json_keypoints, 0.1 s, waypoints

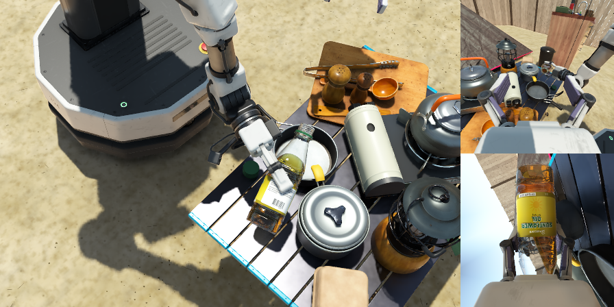R 707 -126 520, 95 -22 -22, -13 35 -93, 57. L 570 186 692, 59 -80 -7, -80 -60 10, 96. Camera 923 -522 1395, -34 36 -87, 69 73 4
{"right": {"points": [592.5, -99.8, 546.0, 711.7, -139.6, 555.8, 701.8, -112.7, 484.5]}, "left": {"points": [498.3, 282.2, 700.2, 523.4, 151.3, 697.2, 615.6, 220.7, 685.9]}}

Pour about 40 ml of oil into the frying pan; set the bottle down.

{"right": {"points": [593.4, -102.6, 536.0, 712.0, -140.9, 551.6, 704.7, -120.6, 480.6]}, "left": {"points": [498.3, 282.1, 700.2, 523.4, 151.2, 697.2, 615.7, 220.6, 686.1]}}
